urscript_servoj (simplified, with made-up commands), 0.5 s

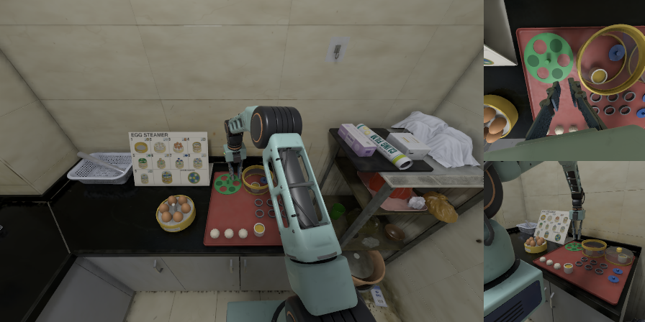R joints -9 57 10 68 -10 57 6, 637 149 118, -1 0 -100, 23 -97 0, 22. Torso joints 385. Base. Camera 4 133 764, 75 -2 -66, -2 -100 0
servoj([-0.1485, 0.9870, 0.1700, 1.1865, -0.1716, 0.9893, 0.1101])
rq_move(214)
set_torso([0.385])
set_base([0.000, 0.000, 0.0000])

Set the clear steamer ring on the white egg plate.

servoj([-0.0910, 1.0223, 0.1694, 1.1405, -0.1816, 0.9956, 0.0252])
